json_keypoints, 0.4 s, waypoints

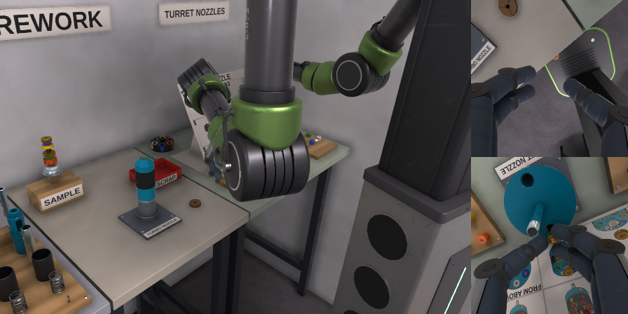R 577 -228 115, 0 0 -100, 4 100 0, 2, tips 0 -10 145, 12 11 147, -12 9 145. L 326 101 149, 0 0 -100, -50 -87 0, 30, tips 0 24 145, 12 -23 147, -12 -23 147. Base. Camera -340 521 602, 74 -49 -46, -52 -85 6
{"right": {"points": [576.9, -227.8, 235.1, 576.1, -239.0, 115.1, 577.0, -216.9, 115.1], "thumb": [0.0, -9.7, 145.2], "index": [11.5, 10.6, 146.9], "middle": [-11.5, 8.5, 145.5]}, "left": {"points": [325.7, 100.9, 269.2, 313.1, 79.5, 149.2, 338.0, 122.7, 149.2], "thumb": [0.0, 23.9, 145.2], "index": [11.5, -23.0, 146.5], "middle": [-11.5, -23.0, 146.5]}, "base": [0.0, 0.0, 0.000]}

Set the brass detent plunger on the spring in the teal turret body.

{"right": {"points": [573.1, -228.6, 221.9, 572.4, -238.7, 101.9, 573.2, -218.7, 101.9], "thumb": [0.0, -7.8, 143.9], "index": [11.5, 7.5, 145.9], "middle": [-11.5, 8.4, 145.5]}, "left": {"points": [325.3, 100.9, 269.9, 313.3, 79.4, 149.9, 338.0, 122.1, 149.9], "thumb": [0.0, 23.8, 146.0], "index": [11.5, -22.6, 146.8], "middle": [-11.5, -22.6, 146.8]}, "base": [-0.1, -0.3, 0.000]}
